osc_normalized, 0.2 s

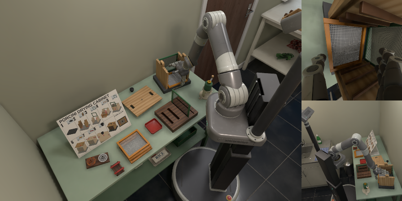R 335 -528 119, 28 -41 -87, 47 -72 50, 152, tips 0 -91 176, 30 89 178, 0 89 178, -30 88 178. Base. Camera 371 781 1357, 9 -63 -77, -99 -13 -1

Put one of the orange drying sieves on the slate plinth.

[0.030, -0.049, 0.021, -0.061, -0.026, -0.001, -1.00, 0.000, 0.000, 0.000, 0.000, 0.000, 0.000, 0.000, 0.000, 0.000, 0.000, 0.000, 0.000, 0.000, 0.000, 0.000]
